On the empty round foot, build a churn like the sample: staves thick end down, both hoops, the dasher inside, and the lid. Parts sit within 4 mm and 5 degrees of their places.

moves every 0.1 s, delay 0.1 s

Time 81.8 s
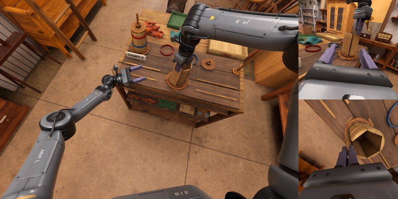C569 R541640347499600499572501569009e583544291 L492649350597489523523500403074e414612265

hold
R501500502500501501500
R503501503e503506501
R504502504500501500500e503509502
R505503504500502500500e503508502
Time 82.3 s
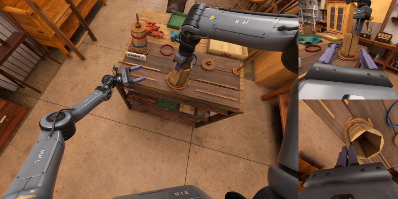C569 R541640348498600499573502569009e583544291 L492648350597490523523500403074e414612265

R503503504
R502505501
R500508500
R500510500
R500508500
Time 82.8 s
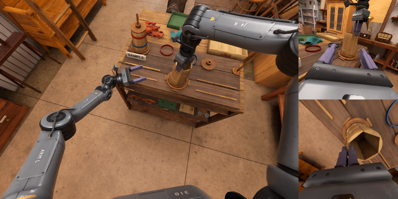C569 R543643349498600499574502567009e584548292 L492649350597490523523500403074e414613265

R500505500
hold
R500502500
hold
hold
